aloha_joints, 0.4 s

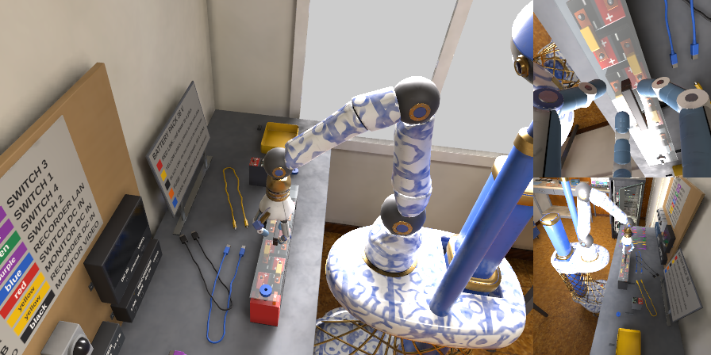R joints 6 3 13 127 -1 50 61, 383 40 199, -1 0 -100, 60 -80 -1, 40, tips 0 -28 146, 24 13 146, -24 14 146. Torso joints 557. Base. Camera 304 771 1075, 11 -73 -67, -99 -16 2
[0.106, 0.059, 0.232, 2.214, -0.012, 0.875, 1.064, 0.28, 0.000, -0.028, 0.146, 0.024, 0.013, 0.146, -0.024, 0.014, 0.146, 0.557, 0.000, 0.000, 0.000]

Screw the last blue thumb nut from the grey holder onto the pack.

[0.288, 0.061, 0.096, 2.210, -0.005, 0.873, 0.369, 0.28, 0.000, -0.027, 0.146, 0.024, 0.014, 0.146, -0.024, 0.014, 0.146, 0.557, 0.000, 0.000, 0.000]
